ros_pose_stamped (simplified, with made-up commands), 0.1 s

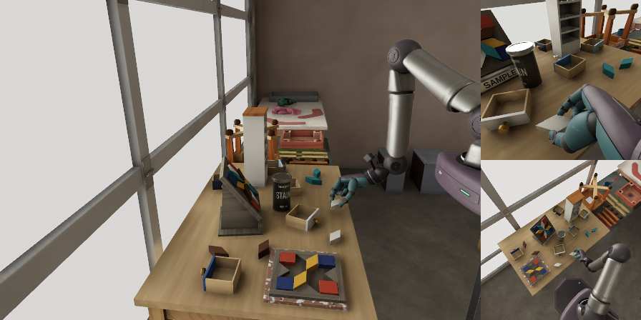R 368 -271 50, 55 35 -76, 53 -85 0, 16, tips 15 23 124, 16 65 125, 7 44 68, -10 40 60, -21 40 55. Base. Camera 636 830 628, 6 -93 -35, -100 -5 -4
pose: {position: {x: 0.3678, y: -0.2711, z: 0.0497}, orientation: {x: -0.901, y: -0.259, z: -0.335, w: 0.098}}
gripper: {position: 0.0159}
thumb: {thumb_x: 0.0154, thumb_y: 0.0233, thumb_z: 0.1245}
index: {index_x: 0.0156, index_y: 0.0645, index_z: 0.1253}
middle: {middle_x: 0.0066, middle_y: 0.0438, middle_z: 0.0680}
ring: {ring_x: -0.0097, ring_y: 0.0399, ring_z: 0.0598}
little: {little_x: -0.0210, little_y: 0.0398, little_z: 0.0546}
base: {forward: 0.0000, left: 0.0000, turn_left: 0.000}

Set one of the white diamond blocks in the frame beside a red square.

pose: {position: {x: 0.3771, y: -0.2367, z: 0.0670}, orientation: {x: -0.866, y: -0.341, z: -0.339, w: 0.135}}
gripper: {position: 0.0012}
thumb: {thumb_x: 0.0164, thumb_y: 0.0353, thumb_z: 0.1215}
index: {index_x: 0.0170, index_y: 0.0535, index_z: 0.1224}
middle: {middle_x: 0.0066, middle_y: 0.0437, middle_z: 0.0654}
ring: {ring_x: -0.0097, ring_y: 0.0409, ring_z: 0.0573}
little: {little_x: -0.0209, little_y: 0.0398, little_z: 0.0536}
base: {forward: 0.0001, left: -0.0002, turn_left: 0.000}
